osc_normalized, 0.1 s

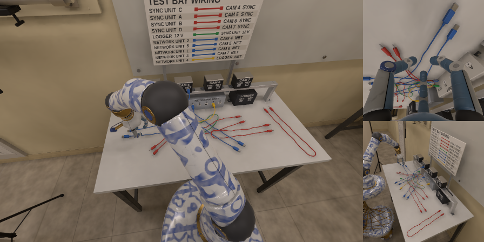R 509 289 901, 20 -14 -97, 98 -6 21, 32, tips 0 -24 147, 21 12 147, -21 12 147. Base. Head -8 50. Camera 17 140 1524, 64 -9 -77, -14 -99 0

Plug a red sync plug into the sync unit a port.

[-0.016, -0.027, 0.001, 0.031, 0.006, -0.179, 0.54, 0.000, 0.000, 0.000, 0.000, 0.000, 0.000, 0.000, 0.000, 0.000, 0.000, 0.000, 0.000, 0.000, 0.000]
